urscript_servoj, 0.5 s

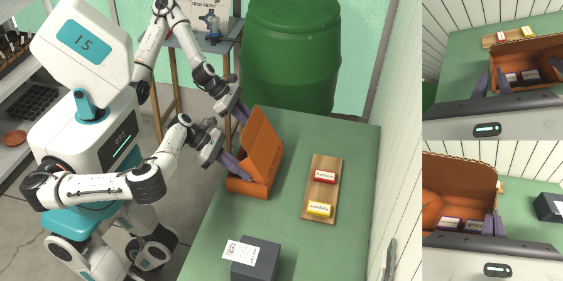R joints 104 -9 -99 98 -130 92 107, 501 127 89, 82 4 -58, 5 -100 0, 2. L joints 0 125 4 138 -111 44 75, 468 322 116, 71 4 -70, 4 -100 -1, 25. Torso joints 283. Base. Camera 805 -770 1105, -31 67 -68, 92 39 -4
servoj([1.8217, -0.1549, -1.7244, 1.7101, -2.2762, 1.6025, 1.8705]) # right
rq_move(251) # right
servoj([-0.0059, 2.1793, 0.0777, 2.4100, -1.9375, 0.7662, 1.3123]) # left
rq_move(205) # left
set_torso([0.283])
set_base([0.000, 0.000, 0.0000])

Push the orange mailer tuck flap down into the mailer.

servoj([1.8197, -0.1535, -1.7263, 1.7121, -2.2803, 1.5998, 1.8758]) # right
rq_move(255) # right
servoj([0.3812, 2.0854, -0.1204, 2.2411, -1.3245, 0.8045, 0.3615]) # left
rq_move(162) # left
set_base([0.000, 0.000, -0.0003])
